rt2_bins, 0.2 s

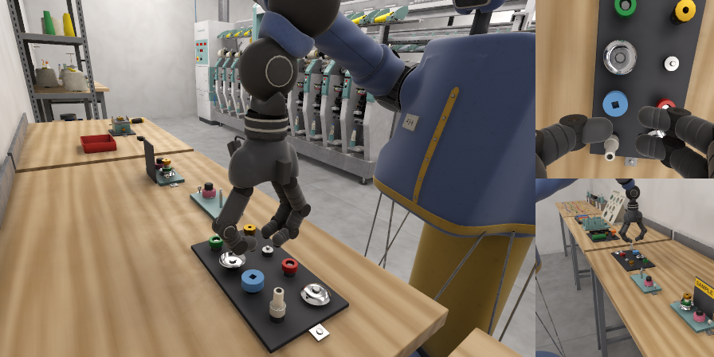R 664 264 97, -1 -1 -100, -92 -39 1, 23, tips 0 -23 159, 15 22 160, -15 22 160. Camera 770 657 365, -25 -90 -36, -97 25 5

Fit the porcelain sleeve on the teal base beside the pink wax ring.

0 123 162 125 128 128 128 217 128 128 128 128 128 128 128 128 128
